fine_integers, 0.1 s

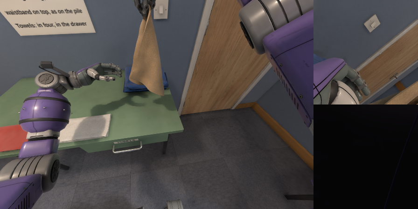R 563 -38 1202, 17 28 -94, -57 81 14, 0, tips 16 38 126, 19 52 126, 4 49 126, -12 47 122. L 579 100 1005, -33 -94 -8, -94 34 0, 42, tips 15 -18 124, 21 -76 125, 4 -75 125, -13 -76 121. Base. Head -9 49. Camera 182 -12 1245, 65 -10 -75, -15 -99 0
56338,-3810,120221,-8338,27465,3285,0,1642,3822,12591,1910,5150,12579,422,4877,12573,-1245,4699,12186,57911,9963,100540,10010,-14199,9244,4230,1498,-1819,12418,2106,-7552,12515,385,-7546,12523,-1263,-7589,12144,0,0,0,-1515,8507

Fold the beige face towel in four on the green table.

56336,-3817,120218,-8350,27490,3231,0,1716,6152,11721,1934,3868,12099,463,4336,12292,-1245,4693,12186,57912,9962,100539,10023,-14192,9247,4234,1514,-1782,12429,2109,-7542,12516,383,-7533,12522,-1265,-7570,12141,-1,-3,0,-1526,8507
